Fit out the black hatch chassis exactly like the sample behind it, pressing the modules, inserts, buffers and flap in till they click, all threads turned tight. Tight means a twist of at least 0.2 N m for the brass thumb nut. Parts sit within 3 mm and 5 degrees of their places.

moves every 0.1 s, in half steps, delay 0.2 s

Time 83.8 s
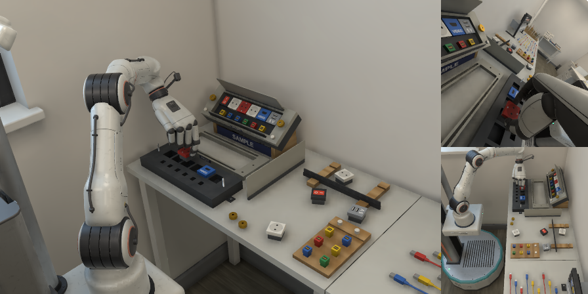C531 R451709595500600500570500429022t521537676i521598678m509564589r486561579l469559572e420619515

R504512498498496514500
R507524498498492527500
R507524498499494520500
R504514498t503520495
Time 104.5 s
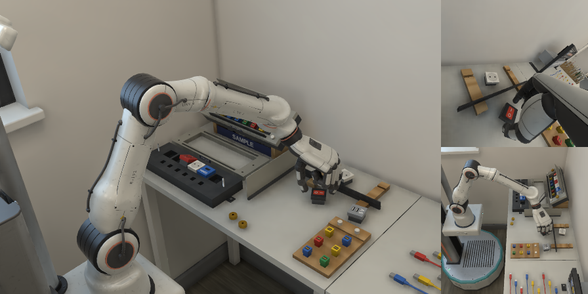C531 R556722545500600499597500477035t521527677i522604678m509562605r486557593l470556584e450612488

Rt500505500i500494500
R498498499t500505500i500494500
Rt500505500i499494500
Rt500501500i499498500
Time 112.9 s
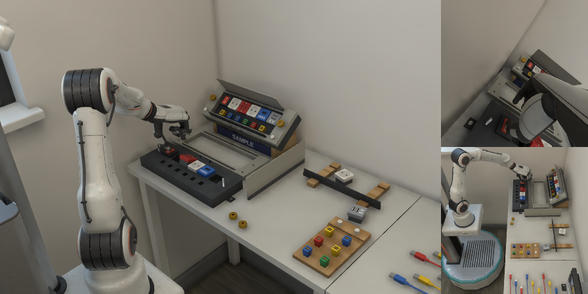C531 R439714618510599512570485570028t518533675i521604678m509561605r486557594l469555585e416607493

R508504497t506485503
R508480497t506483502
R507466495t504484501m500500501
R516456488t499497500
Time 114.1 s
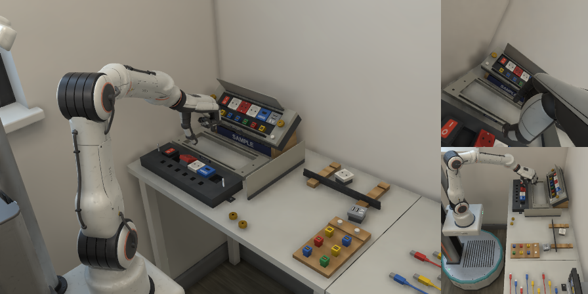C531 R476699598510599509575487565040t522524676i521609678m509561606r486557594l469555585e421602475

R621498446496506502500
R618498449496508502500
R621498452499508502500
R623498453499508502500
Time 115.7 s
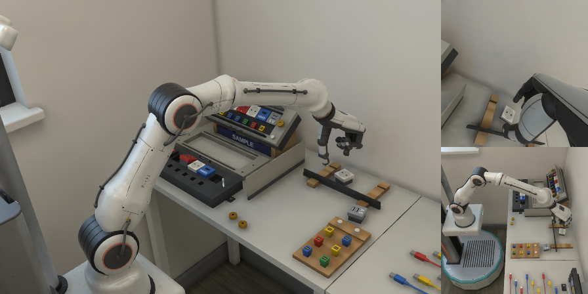C531 R577710567499600499585501552040t521524676i521609678m509561606r486557594l469555585e466622492

R507524501
R502516501
R499506502500502500500
hold
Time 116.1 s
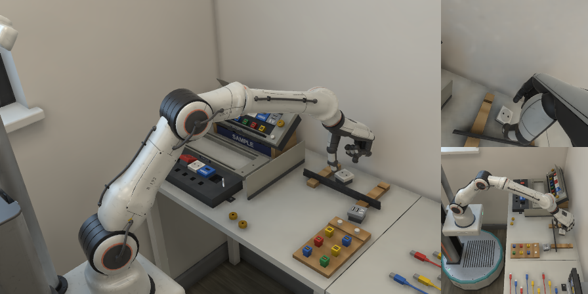C531 R580714567500600500585500552040t521524676i521609678m509561606r486557594l469555585e469625493

hold
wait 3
R497498500
hold
hold
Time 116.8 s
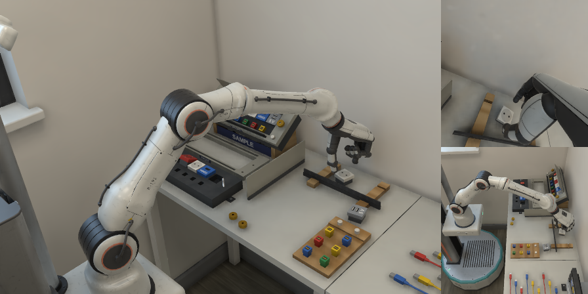C531 R580715567500600499586501551040t521524676i521609678m509561606r486557594l469555585e469625493

hold
R497524497t500505500i500496500
R497548497
R497546500i500496500
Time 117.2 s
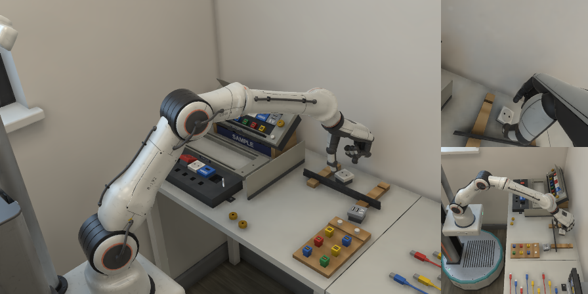C531 R579718567500600499586501551037t521526676i522607678m509561606r486557594l469555585e469625493

R498524499t500504500i500496500
Rt500504500i500496500
R498500499t500504500i500496500
Rt500504500i500496500
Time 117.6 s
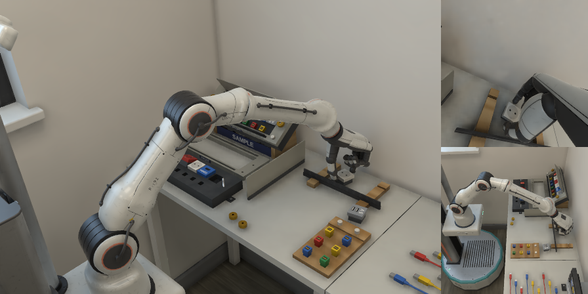C531 R579723568500600499586501551030t521531676i522603678m509561606r486557594l469555585e470627494

Rt500504500i499496500
Ri499496500
Rt500504500i500496500
Rt500500499i500499500
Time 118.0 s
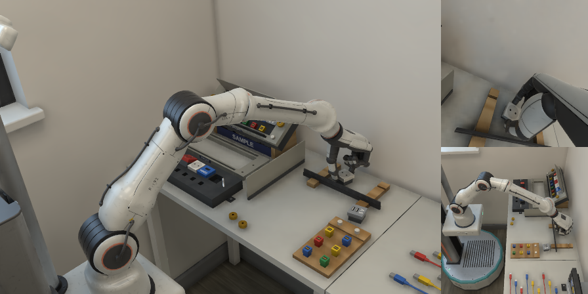C531 R579723568500600499586501551024t521535677i521599678m509561605r486557594l469555585e470627494

Rt501508498i501492498m500501498r500500498l501500498
Rt501516496i502483496m500499495r500500496l501501496
Rt502521495i503478494m500500495r500500496
R498496499m500500495r500500496l501501496
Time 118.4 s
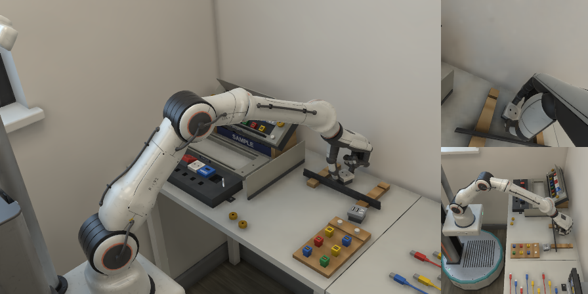C531 R579723568500600499586501551022t521536676i522597678m509561602r486557591l470556582e470627494

R498482499t502521495m500500495r500500496l501501496
R496462499i502480495m500500496r500500496
R487438502501498498500m500500496r500501496l500501497
R471424506500496500500m500500496r500501496l500501497
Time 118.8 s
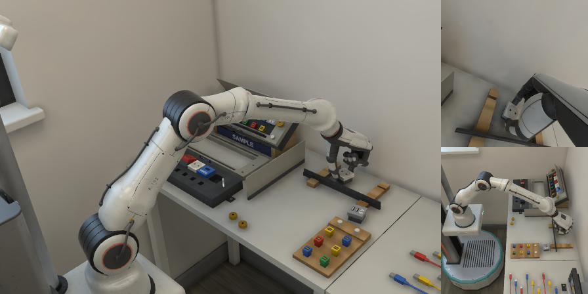C531 R579720568500600500586500551021t522536676i522597677m509561596r486557587l470557578e469626493

R440418514500496500500m500500496r499501496l500501497
R411424523500496500500m500501496r499501496l500501497
R389440530499494502500
R376458533499494502500m500502498r500502498l500501498
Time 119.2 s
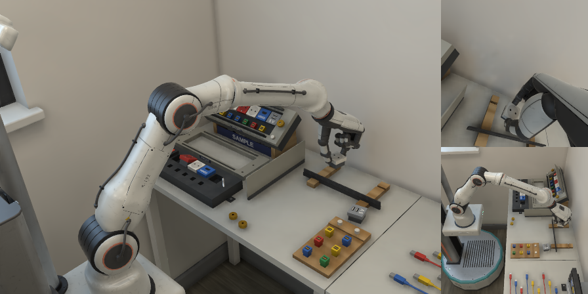C531 R567703571501600500584499554022t522536676i521597678m509562591r486558582l470559574e459617490

R373478533499494502500
R373490533497494503500
R369498534499492504500
R368500533500492503500
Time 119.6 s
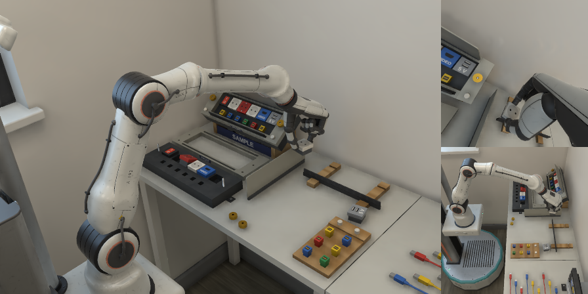C531 R540697578501600500582499557023t522536676i521597678m509564589r486560580l469560572e442608485

R370500533500492503500
R370500533499494504500
R372502531497494503500
R369502532499492502500
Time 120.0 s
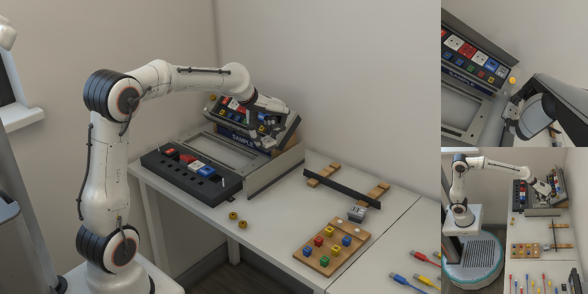C531 R509697586501600500579499562023t522536676i521597678m509564589r486560580l469560572e430604480

R369500535500492503500
R373500533499494504500
R373502533499494504500
R368502533500492503500
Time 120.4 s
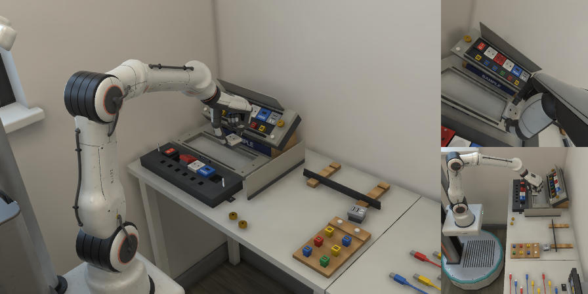C531 R484697592502600500576499565023t522536676i521597678m509564589r486560580l469560572e423603476

R370504533500494503500
R375510531499494504500
R393524529499494504500
R418534521500496503500
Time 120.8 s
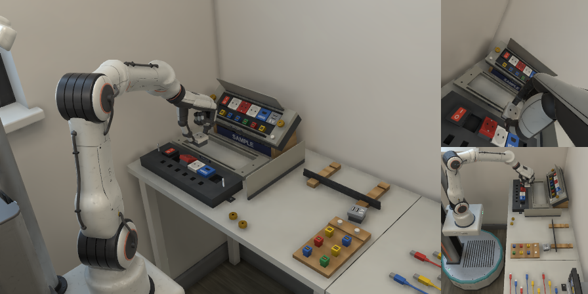C531 R456698600501600500573499568023t522536676i521597678m509564589r486560580l469560572e419602476

R445540511
R472536505500498503500
R487528502
R494522500
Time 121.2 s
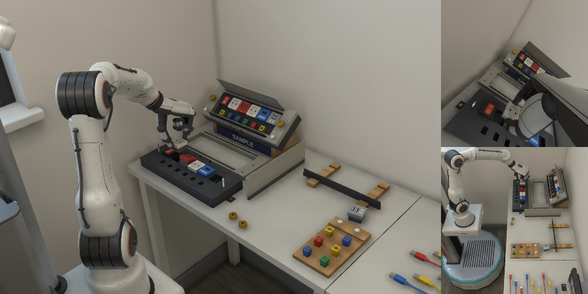C531 R443706603501600499572500570023t522536676i521597678m509564589r486560580l469560572e418603481

hold
R500502497
hold
hold
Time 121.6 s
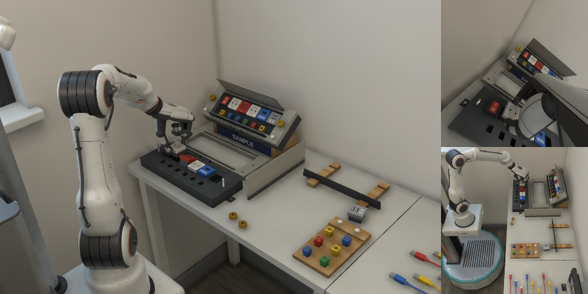C531 R442709603500600499572500570023t522536676i521597678m509564589r486560580l469560572e418604482

hold
hold
R503498497
R504498495
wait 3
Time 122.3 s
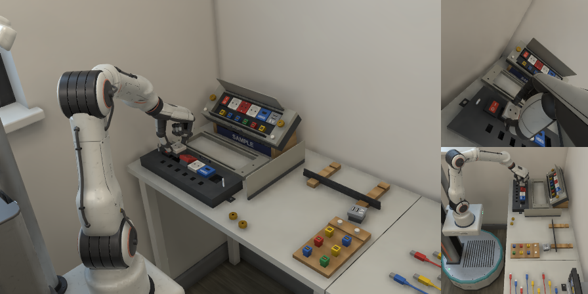C531 R443709603500600499572500570023t522536676i521597678m509564589r486560580l469560572e418603482

R494512498499496480500
R489526498499494465500
R489526501501496472500
R494516500
R493508499
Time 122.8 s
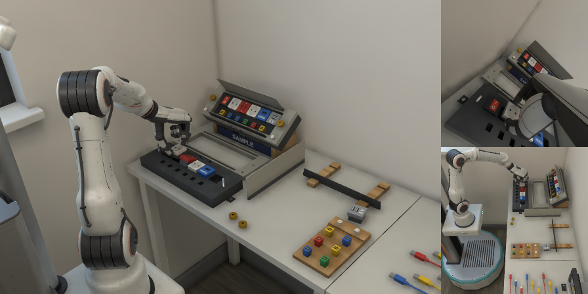C531 R442713603516599499569489572023t522536676i521597678m509564589r486560580l469560572e416604485

R490502496499498504500
R500506497500498521500
R514512496501500535500
R517512496502500525500t500518495r499501499
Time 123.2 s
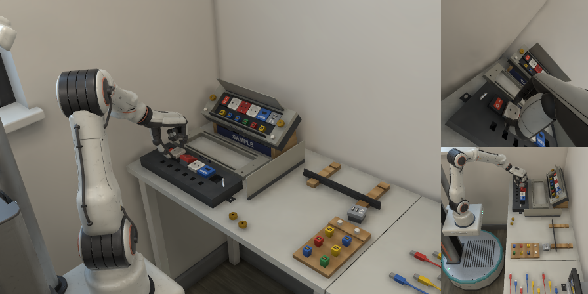C531 R440715603516599500568490572022t522538676i521598678m509564589r486560580l469560572e416604485

R511508496
hold
hold
hold
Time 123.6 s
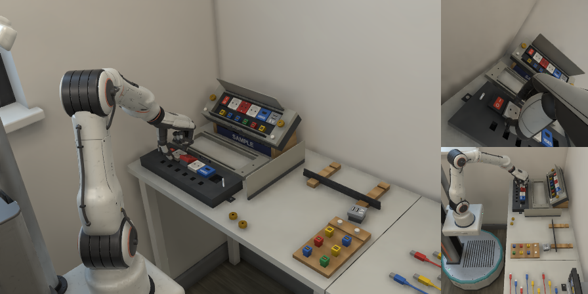C531 R442717603501600500569499572022t521537676i521598678m509564589r485561579l469560572e418604485

hold
Rt500515497i502483496
Rt500505499i501494499
Rt500499500i500501500
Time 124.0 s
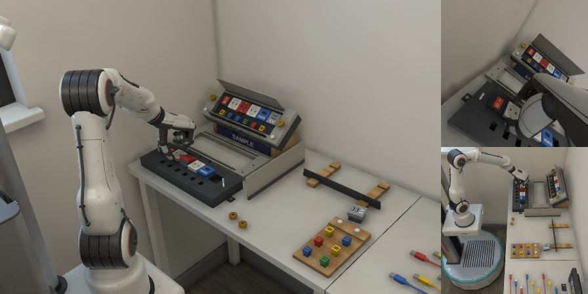C531 R442717603501600500569499572022t521537676i521598678m509564589r485561579l469560572e418604485

Rt500499500
Rt500499500i500502500
Rt500498500i500502500
Rt500497500i500503500
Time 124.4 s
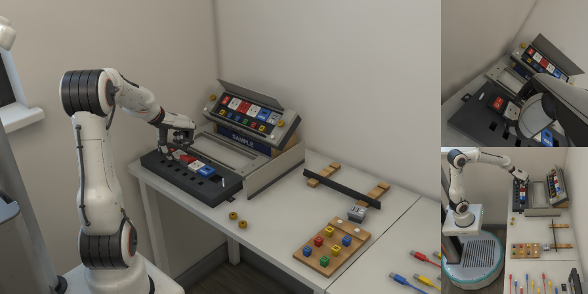C531 R443717603501600500569499572025t521535676i521600678m509564589r485561579l469560572e418604485

Rt500497500m500500502r500499501l500499501
Rt500497500m500499508r500500505l501498505
Rm500499508r501498505l500498504
R501496498m500500509r501498509l500498507
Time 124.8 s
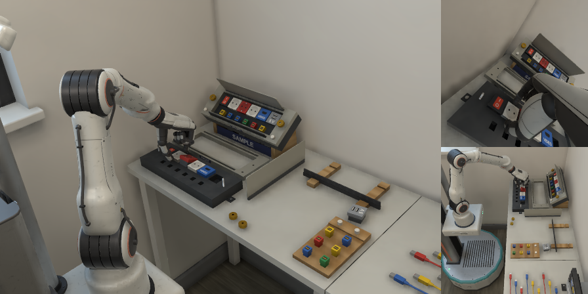C531 R443717603501600500569499572030t521532676i521603678m509564591r485560580l469559573e418604485

R501478498t500499500m500499507l500499505
R504460501501500498500m500498505r499500505l501500504
R519464514512502489500m500500503r499500503l501500502
R536480532524502479500m500501503r500500503l501500502
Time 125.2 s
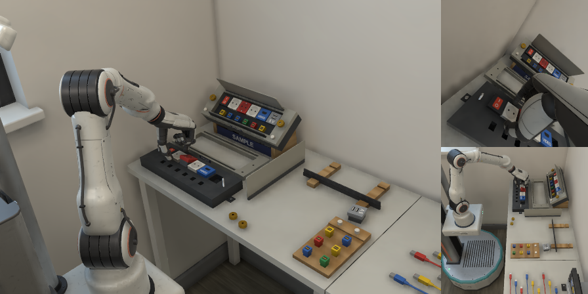C531 R443714603501600500569499572031t521531676i521603678m509562602r486558590l469557580e418604483

R529506528519500482500l500500502
R511532509509498492500r500499502l500500502
R501544498l501499501
R501542496t500499501l501499501
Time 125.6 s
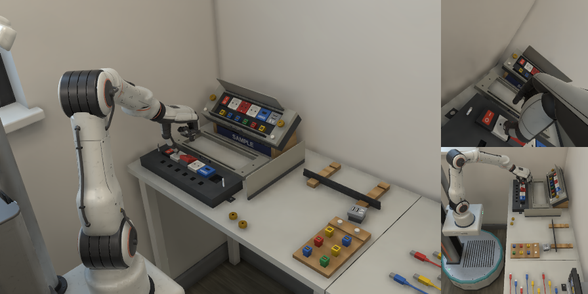C531 R449714609512598512568482571031t521531676i521603678m509562605r486557593l469557583e418604485

R503546497
Rt502497502
Rt504495503
hold
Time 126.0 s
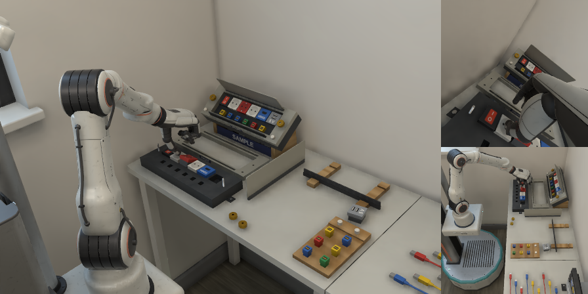C531 R448714609510599513568484572028t518534675i521603678m509562605r486557594l470556584e418604485

R508542497t505492503i500501500
R507524495t506486502i500506500
R505498494499502492500t507485502
R505476497t506483502
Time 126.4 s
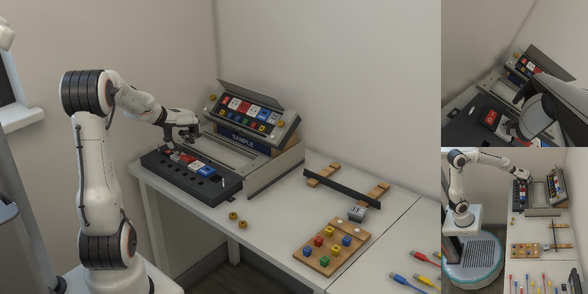C531 R448714610509599513568484572030t519532676i521604678m509562605r486557594l470556584e418604485

R504464495504504495500t503486501
R522456484503508497500t498501499
R543458469500512500500t496507499
R568462453499518502500
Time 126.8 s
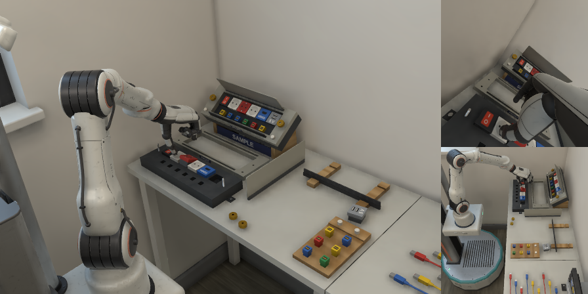C531 R450709609512598512569483570049t526516678i521609678m509562605r486557594l470556584e418604481

R588466439499524502500
R600472431499526502500
R601480429497528503500
R606488428497532503500
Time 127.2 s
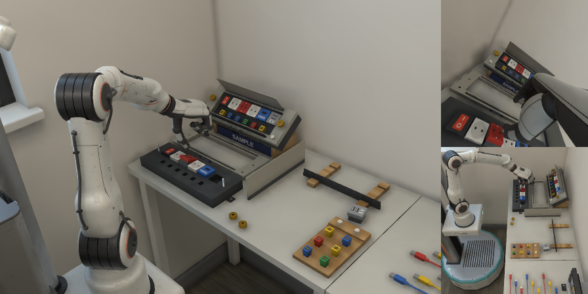C531 R466701598513599510579484559042t522523677i521609678m509562605r486557594l470556584e419602473

R604494429496534502500
R607496426496534502500
R607498426496534502500
R606498428497536503500
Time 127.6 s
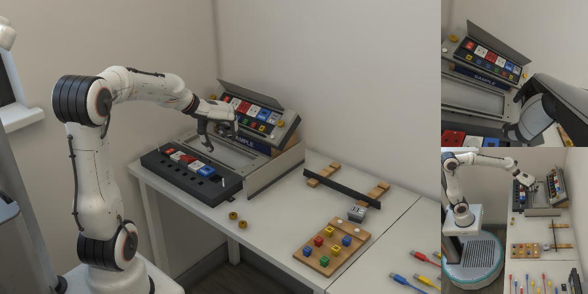C531 R489699582511599505591488539042t522523677i521609678m509562605r486557594l470556584e420602471

R606498428497536503500
R607500426497536503500
R607500429499536502500
R607500429499538502500
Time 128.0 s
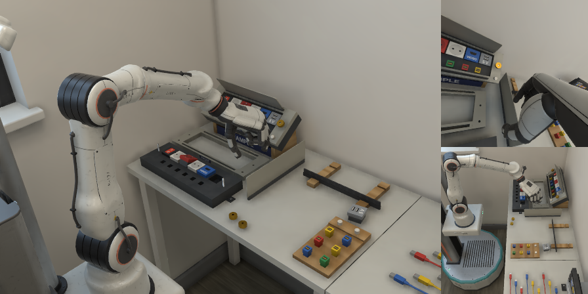C531 R512698566508600502599492514042t522523677i521609678m509562605r486557594l470556584e424602473

R606500428499536502500
R606504428499534502500
R608508427499534502500
R606512428499534502500
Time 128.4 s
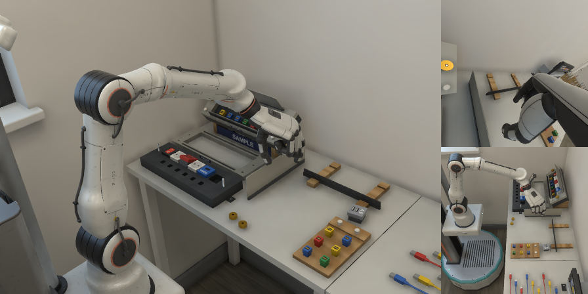C531 R535698551505600500599495487042t522523677i521609678m509562605r486557594l470556584e433604478

R607514426499534502500
R606520428500532500500
R600528431500528500500
R591534438500524500500
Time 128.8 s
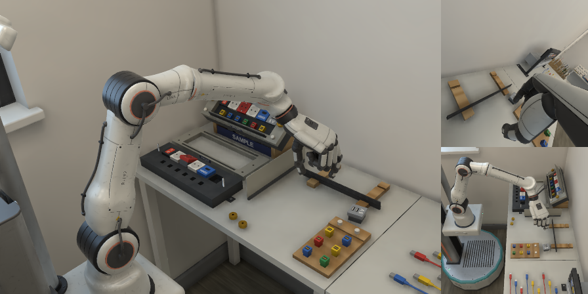C531 R558701535501600499593499463042t522523677i521609678m509562605r486557594l470556584e448610484

R572536451500520500500
R551534465498514499500
R531530479500510497500
R515526489500506497500
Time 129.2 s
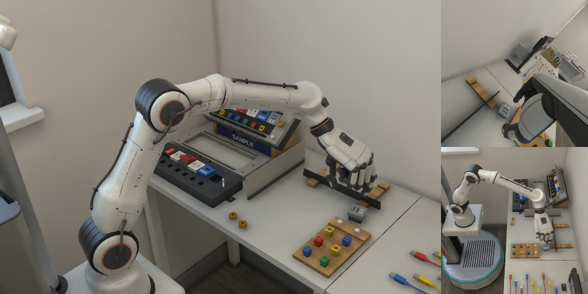C531 R576709523499600500585501447042t522523677i521609678m509562605r486557594l470556584e461617486

R504522495
R500514500
hold
hold
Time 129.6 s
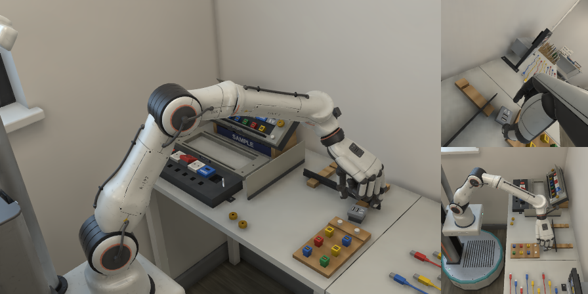C531 R580714521499600500583500444042t522523677i521609678m509562605r486557594l470556584e463619487

R498498499
hold
hold
R497498500
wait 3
